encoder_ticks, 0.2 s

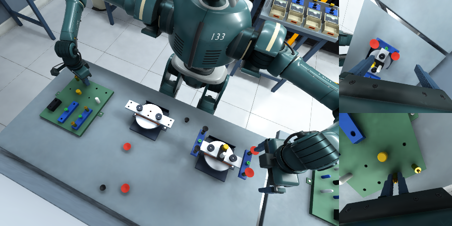R joints 66 96 -84 117 -97 74 37, 309 -453 34, -2 -1 -100, -25 -97 2, 13. L joints 93 70 -76 108 -83 107 -31, 408 346 216, -1 1 -100, 94 33 -1, 110. Torso joints 400. Base. Camera 629 108 757, -44 -15 -89, -43 90 6
2795,3137,1094,3377,950,2892,2465,13,3109,2840,1189,3279,1102,3265,1699,110,400,0,0,2048

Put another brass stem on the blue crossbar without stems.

2795,3139,1094,3378,950,2889,2464,0,3109,2840,1189,3279,1102,3265,1699,110,400,0,0,2048
